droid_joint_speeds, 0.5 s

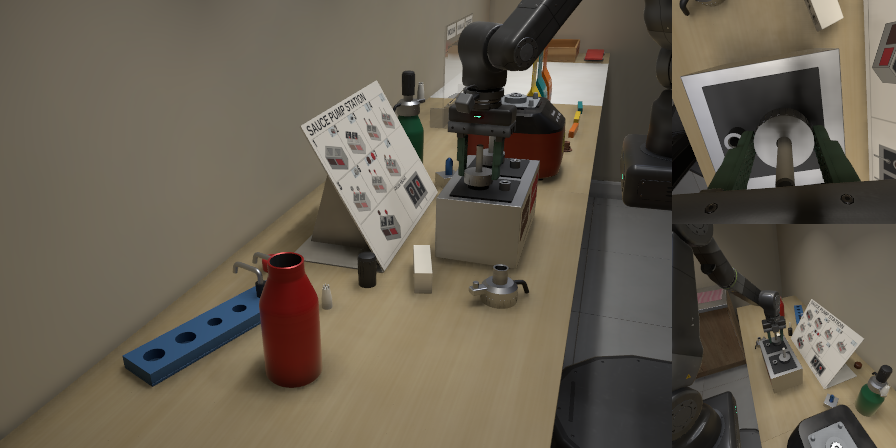R joints -48 42 91 0 47 144, 430 312 161, 0 0 -100, 99 -11 0, 51. Torso joints 533. Base. Camera 262 1423 540, 35 -85 -40, -93 -36 -4

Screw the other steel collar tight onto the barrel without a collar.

[0.00, 0.00, 0.00, 0.00, 0.00, 0.65, 0.42, 0.000, 0.000, 0.000, 0.000]
